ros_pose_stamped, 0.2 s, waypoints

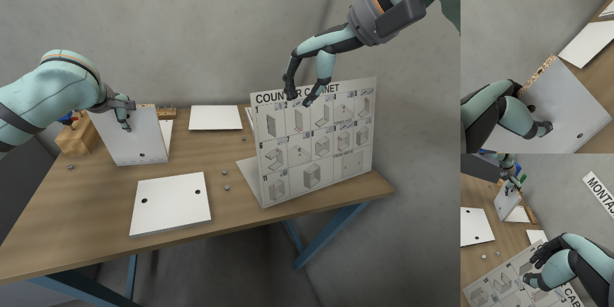R 438 -217 305, 0 0 -100, 91 42 0, 18, tips 12 24 105, 18 55 105, 4 55 106. L 648 135 152, 12 -1 -99, -99 8 -12, 22, tips 13 -21 104, 18 -57 105, 3 -55 106. Base. Head -14 32. Camera 179 -22 440, 71 -20 -68, -24 -97 5
right_pose: {position: {x: 0.4375, y: -0.2175, z: 0.3046}, orientation: {x: 0.538, y: 0.843, z: 0.001, w: 0.002}}
right_gripper: {position: 0.0178}
right_thumb: {thumb_x: 0.0125, thumb_y: 0.0242, thumb_z: 0.1045}
right_index: {index_x: 0.0178, index_y: 0.0546, index_z: 0.1054}
right_middle: {middle_x: 0.0039, middle_y: 0.0546, middle_z: 0.1057}
left_pose: {position: {x: 0.6475, y: 0.1351, z: 0.1517}, orientation: {x: -0.675, y: 0.735, z: -0.046, w: 0.043}}
left_gripper: {position: 0.0220}
left_thumb: {thumb_x: 0.0129, thumb_y: -0.0214, thumb_z: 0.1044}
left_index: {index_x: 0.0177, index_y: -0.0568, index_z: 0.1053}
left_middle: {middle_x: 0.0030, middle_y: -0.0553, middle_z: 0.1057}
base: {forward: 0.0000, left: 0.0000, turn_left: 0.000}
head: {pan: -0.245, tilt: 0.563}

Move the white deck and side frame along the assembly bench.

right_gripper: {position: 0.0177}
right_thumb: {thumb_x: 0.0128, thumb_y: 0.0248, thumb_z: 0.1047}
right_index: {index_x: 0.0178, index_y: 0.0546, index_z: 0.1057}
right_middle: {middle_x: 0.0039, middle_y: 0.0547, middle_z: 0.1058}
left_pose: {position: {x: 0.6472, y: 0.1353, z: 0.1515}, orientation: {x: -0.675, y: 0.735, z: -0.046, w: 0.043}}
left_gripper: {position: 0.0138}
left_thumb: {thumb_x: 0.0129, thumb_y: -0.0254, thumb_z: 0.1044}
left_index: {index_x: 0.0177, index_y: -0.0518, index_z: 0.1054}
left_middle: {middle_x: 0.0030, middle_y: -0.0493, middle_z: 0.1057}
base: {forward: 0.0000, left: -0.0001, turn_left: 0.000}
